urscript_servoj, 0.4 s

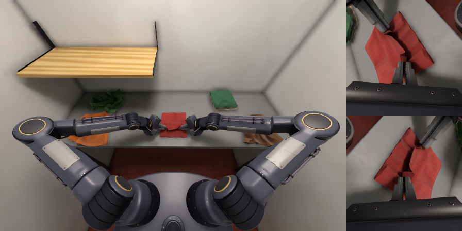R joints 46 52 59 124 -84 23 -67, 436 -64 844, 31 59 -74, 57 51 65, 4. L joints 49 57 65 124 -86 29 -68, 437 64 845, 31 -60 -74, -56 51 -65, 5. Torso joints 461. Base. Head 0 52. Camera 48 0 1468, 61 0 -79, 0 -100 0
servoj([0.8026, 0.9086, 1.0377, 2.1714, -1.4744, 0.4030, -1.1718]) # right
rq_move(245) # right
servoj([0.8556, 0.9928, 1.1311, 2.1622, -1.5019, 0.5070, -1.1943]) # left
rq_move(243) # left
set_torso([0.461])
set_base([0.000, 0.000, 0.0000])
set_head([-0.0004, 0.9082])

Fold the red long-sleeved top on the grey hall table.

servoj([0.8085, 0.8897, 1.0124, 2.2176, -1.5548, 0.3700, -1.0912]) # right
rq_move(241) # right
servoj([0.8733, 0.9864, 1.1181, 2.2087, -1.5698, 0.4880, -1.1323]) # left
rq_move(239) # left
set_torso([0.462])
set_head([0.0023, 0.9064])
